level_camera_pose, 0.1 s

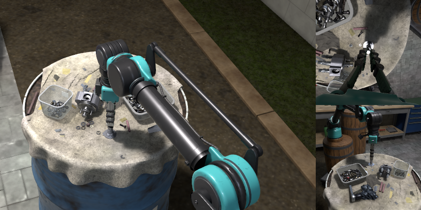R -52 931 897, 0 100 1, -4 1 -100, 10. Camera 1009, 7 69 72, 99 -11 0
R487733474500600501496501400010

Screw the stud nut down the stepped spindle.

R487733474500600500451500413008
